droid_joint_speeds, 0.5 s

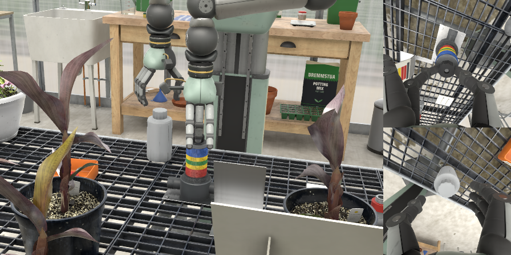R joints 107 38 -117 137 -69 -3 -121, 354 -164 944, -1 0 -100, 59 -81 -1, 86, tips 0 -52 145, 23 51 147, 0 51 147, -23 51 147. L joints 87 6 -96 75 -83 -1 173, 551 -5 921, 0 0 -100, -97 -25 0, 27, tips 0 23 145, 23 -100 132, 0 -22 148, -23 -102 129. Torso joints 774. Base. Camera 1621 217 1337, -92 -20 -34, -23 97 4

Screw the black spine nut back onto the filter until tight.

[0.03, -0.01, -0.03, 0.01, 0.03, 0.00, 0.01, 0.32, 0.000, 0.000, 0.000, 0.000, 0.000, 0.000, 0.000, 0.000, 0.000, 0.000, 0.000, 0.000, 0.10, -0.01, -0.16, 0.04, 0.12, 0.13, -0.36, 0.93, 0.000, -0.054, -0.033, 0.000, 0.024, 0.019, 0.000, 0.082, -0.061, 0.000, 0.019, 0.015, 0.000, 0.000, 0.000, 0.000]
